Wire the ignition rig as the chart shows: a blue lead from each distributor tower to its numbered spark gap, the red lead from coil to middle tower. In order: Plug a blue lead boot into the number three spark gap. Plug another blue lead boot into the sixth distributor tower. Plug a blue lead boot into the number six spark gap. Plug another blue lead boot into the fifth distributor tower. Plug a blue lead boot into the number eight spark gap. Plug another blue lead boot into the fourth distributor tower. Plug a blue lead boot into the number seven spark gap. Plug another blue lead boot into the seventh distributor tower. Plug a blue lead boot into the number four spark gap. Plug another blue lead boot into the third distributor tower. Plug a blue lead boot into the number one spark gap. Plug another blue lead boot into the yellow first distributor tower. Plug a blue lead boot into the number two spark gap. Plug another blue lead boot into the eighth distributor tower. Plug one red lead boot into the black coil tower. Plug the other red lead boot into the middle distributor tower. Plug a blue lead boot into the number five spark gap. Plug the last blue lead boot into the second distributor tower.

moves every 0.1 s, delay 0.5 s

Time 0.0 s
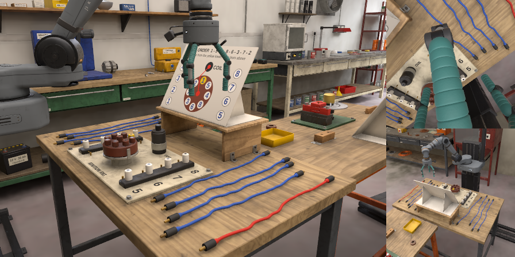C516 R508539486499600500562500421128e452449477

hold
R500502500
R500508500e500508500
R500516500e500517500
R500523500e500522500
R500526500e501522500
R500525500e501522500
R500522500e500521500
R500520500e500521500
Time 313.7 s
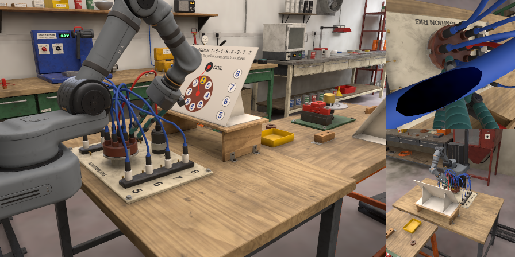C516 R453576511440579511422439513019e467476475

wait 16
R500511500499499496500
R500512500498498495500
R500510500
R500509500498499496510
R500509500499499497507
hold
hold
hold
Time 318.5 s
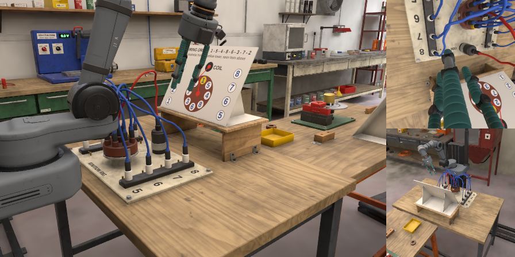C516 R493532489470594519406467513045e463466447

hold
hold
hold
hold
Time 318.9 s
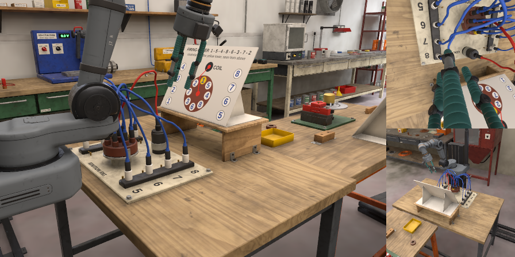C516 R492530483471594517406468513045e460465444

hold
hold
hold
hold
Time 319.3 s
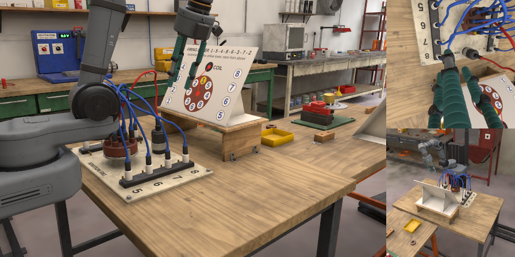C516 R492530484470594517406468513045e460465445

hold
hold
hold
hold
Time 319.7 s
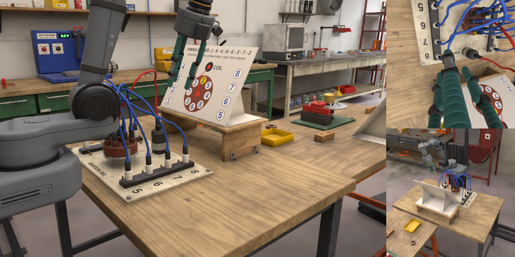C516 R492530484470594517406468513045e460465445

done
